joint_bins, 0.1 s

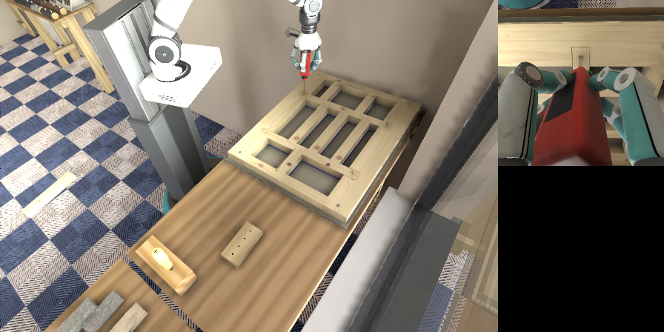R joints -33 31 99 -2 52 16, 524 293 197, -1 -4 -100, 95 31 -2, 39, tips 0 -30 147, 24 -6 145, 13 22 146, -17 20 146, -27 -12 146. Torso joints 731. Base. Camera 782 -794 900, -32 55 -77, 92 37 -11

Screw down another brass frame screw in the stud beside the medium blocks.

128 127 129 128 128 115 39 128 128 128 128 128 128 128 128 128 128 128 128 128 128 128 128 128 128 128
